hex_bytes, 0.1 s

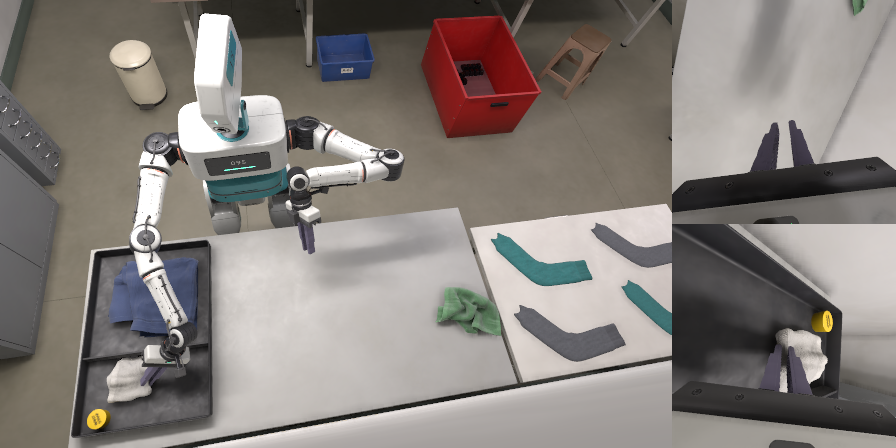R -511 1399 129, -56 71 -43, -76 -64 -7, 10. L -10 1239 535, 15 85 -51, 59 -49 -64, 19. Base. Camera 1429, 6 89 45, 100 -7 0

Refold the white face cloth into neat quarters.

8118277E7800800800F62800800800800800800D9E800800800
